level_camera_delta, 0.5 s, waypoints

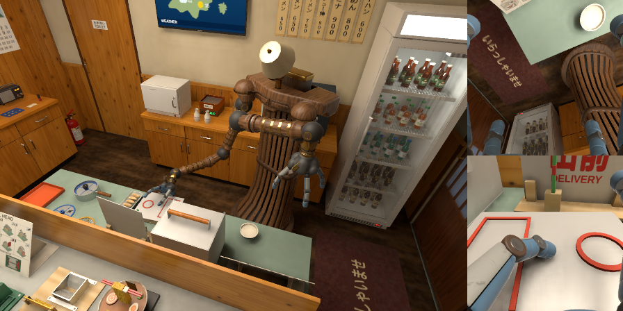R -451 1263 1127, -22 13 -97, -67 70 25, 7, tips 0 6 168, 110 0 179, 0 33 190, -31 4 189. L 319 777 826, 0 100 1, -100 0 -5, 195, tips 0 110 179, 110 0 179, 0 -110 179, -110 0 179. Base. Camera 1319, 2 60 80, 100 -3 0

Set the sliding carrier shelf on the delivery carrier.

R498480503500500500494t500505495i500500500m500499499r500500500 L499500500 B500500500
